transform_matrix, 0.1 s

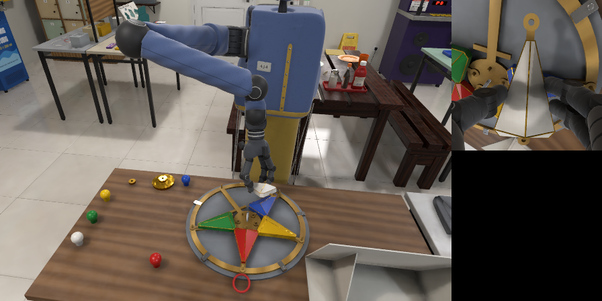R 652 12 103, 31 14 -94, -78 60 -17, 46, tips 0 -35 177, 15 29 179, -15 39 179. Base. Camera 1482 83 830, -80 -19 -57, -24 97 1
matrix: -0.543 -0.782 0.308 0.652 -0.786 0.601 0.141 0.012 -0.296 -0.165 -0.941 0.103; gripper: 0.046; thumb: 0.000 -0.035 0.177; index: 0.015 0.029 0.179; middle: -0.015 0.039 0.179
base: 0.000 0.000 0.000

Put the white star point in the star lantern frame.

matrix: -0.674 -0.723 0.154 0.667 -0.724 0.688 0.059 -0.045 -0.148 -0.072 -0.986 0.098; gripper: 0.031; thumb: 0.000 -0.019 0.173; index: 0.015 0.018 0.176; middle: -0.015 0.027 0.177
